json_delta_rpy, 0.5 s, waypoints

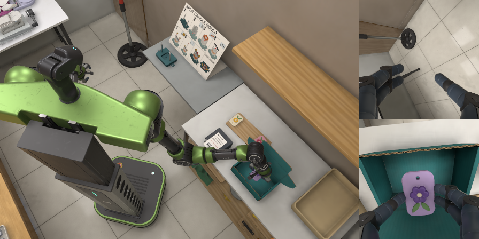R 121 -770 917, 13 -11 -99, 64 77 0, 47, tips 0 -32 145, 12 32 146, -12 33 147. L 580 391 807, 60 7 -80, -79 -9 -60, 53, tips 0 36 145, 12 -34 147, -12 -34 147. Base. Camera -329 -442 2271, 43 9 -90, 23 -97 1

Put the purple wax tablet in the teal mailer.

{"right": {"position": {"x": 3.9, "y": 1.5, "z": -55.0}, "rotation": {"roll": 5.0, "pitch": 6.0, "yaw": 0.3}, "grip": 0.25, "thumb": {"thumb_x": 0.0, "thumb_y": 12.7, "thumb_z": -2.8}, "index": {"index_x": 0.0, "index_y": -10.8, "index_z": -2.0}, "middle": {"middle_x": 0.0, "middle_y": -10.8, "middle_z": -2.0}}, "left": {"position": {"x": 0.2, "y": -0.1, "z": 0.0}, "rotation": {"roll": 0.0, "pitch": 0.1, "yaw": 0.0}, "thumb": {"thumb_x": 0.0, "thumb_y": 0.3, "thumb_z": 0.0}, "index": {"index_x": 0.0, "index_y": -0.4, "index_z": 0.0}, "middle": {"middle_x": 0.0, "middle_y": -0.4, "middle_z": 0.0}}}
